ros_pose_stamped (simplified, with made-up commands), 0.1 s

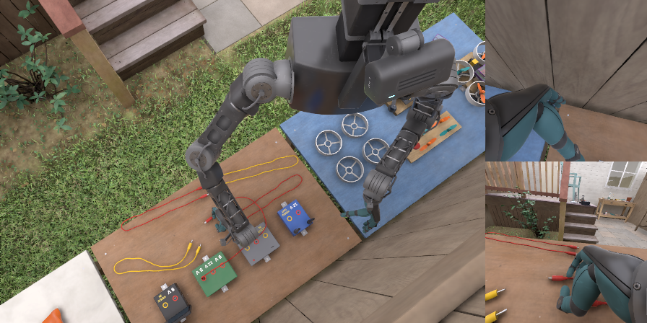R 366 -432 27, 13 -43 -89, -95 -31 1, 10, tips 17 29 106, 18 65 108, 6 44 74, -10 40 66. L 396 106 174, 25 -58 -78, -44 -78 44, 96, tips 15 12 123, 21 -106 124, 4 -106 125, -13 -107 122. Base. Camera 545 -295 1530, -28 -1 -96, 2 100 -2
right_pose: {position: {x: 0.3659, y: -0.4323, z: 0.0269}, orientation: {x: 0.787, y: -0.572, z: 0.185, w: 0.142}}
right_gripper: {position: 0.0100}
right_thumb: {thumb_x: 0.0174, thumb_y: 0.0293, thumb_z: 0.1065}
right_index: {index_x: 0.0177, index_y: 0.0651, index_z: 0.1077}
right_middle: {middle_x: 0.0063, middle_y: 0.0435, middle_z: 0.0740}
right_ring: {ring_x: -0.0099, ring_y: 0.0403, ring_z: 0.0659}
left_pose: {position: {x: 0.3959, y: 0.1065, z: 0.1735}, orientation: {x: 0.926, y: -0.181, z: 0.188, w: 0.274}}
left_gripper: {position: 0.0960}
left_thumb: {thumb_x: 0.0150, thumb_y: 0.0120, thumb_z: 0.1231}
left_index: {index_x: 0.0211, index_y: -0.1057, index_z: 0.1242}
left_middle: {middle_x: 0.0040, middle_y: -0.1062, middle_z: 0.1253}
left_ring: {ring_x: -0.0126, ring_y: -0.1069, ring_z: 0.1215}
base: {forward: 0.0000, left: 0.0000, turn_left: 0.000}

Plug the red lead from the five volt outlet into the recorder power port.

right_pose: {position: {x: 0.3640, y: -0.4362, z: 0.0259}, orientation: {x: 0.794, y: -0.561, z: 0.187, w: 0.139}}
right_gripper: {position: 0.0104}
right_thumb: {thumb_x: 0.0171, thumb_y: 0.0286, thumb_z: 0.1063}
right_index: {index_x: 0.0174, index_y: 0.0651, index_z: 0.1075}
right_middle: {middle_x: 0.0062, middle_y: 0.0437, middle_z: 0.0738}
right_ring: {ring_x: -0.0099, ring_y: 0.0403, ring_z: 0.0655}
